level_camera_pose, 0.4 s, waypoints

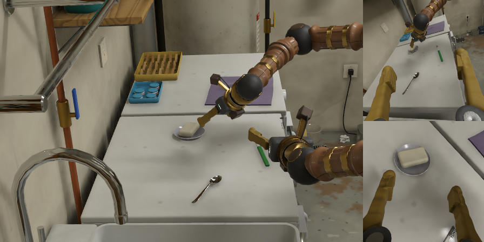R 59 760 1614, -43 68 59, 81 1 58, 90. L 180 610 1181, -11 17 98, 99 10 10, 100. Camera 849, -3 43 90, 100 6 0
R515690653457568559581501558090 L545653545489517598599510510100

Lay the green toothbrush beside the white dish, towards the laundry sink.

R540693633488573567599501517090 L545653545488517598599510510100
